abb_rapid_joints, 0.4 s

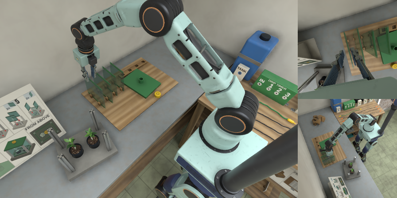R joints -12 49 1 73 -3 49 14, 671 130 214, 17 1 -99, 0 -100 -1, 28. Torso joints 438. Base. Camera 35 426 869, 39 -48 -78, -73 -69 6
MoveAbsJ [-11.6,48.7,1.0,73.2,-3.3,48.6,14.3], vmax, fine, tool0;
g_MoveTo 28.2;
Set_torso [438.2];
Set_base [0.0,0.0,0.0];

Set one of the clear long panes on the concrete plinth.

MoveAbsJ [-12.3,52.6,0.3,73.1,-3.6,44.8,15.5], vmax, fine, tool0;
Set_base [-0.1,0.2,0.0];
